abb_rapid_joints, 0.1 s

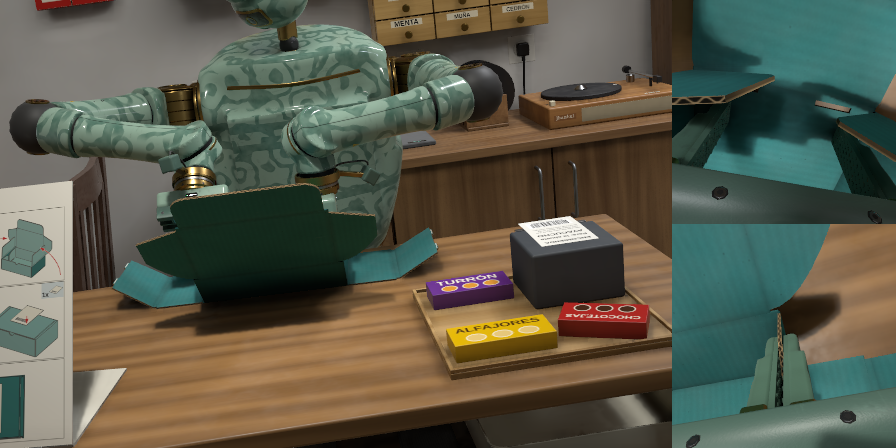R joints 116 43 -106 122 -158 87 64, 591 -167 906, 69 -1 -72, -1 -100 0, 2. L joints 107 16 -94 91 -121 105 131, 523 29 855, 0 0 -100, 100 -2 0, 88. Torso joints 195. Base. Camera 1850 63 1300, -96 -1 -28, 3 99 -13
T_ROB_R: MoveAbsJ [116.3,43.2,-106.1,121.9,-157.8,87.5,63.8], vmax, fine, tool0;
T_ROB_R: g_MoveTo 2.4;
T_ROB_L: MoveAbsJ [107.2,15.9,-94.2,91.3,-121.2,104.6,131.4], vmax, fine, tool0;
T_ROB_L: g_MoveTo 87.9;
Set_torso [195.4];
Set_base [0.0,0.0,0.0];

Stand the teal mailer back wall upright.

T_ROB_R: MoveAbsJ [116.5,43.3,-108.2,124.5,-162.1,87.8,66.9], vmax, fine, tool0;
T_ROB_R: g_MoveTo 0.0;
T_ROB_L: MoveAbsJ [106.7,15.9,-94.4,91.3,-121.7,104.2,132.2], vmax, fine, tool0;
T_ROB_L: g_MoveTo 88.3;
Set_torso [194.0];
Set_base [-0.1,0.1,0.0];
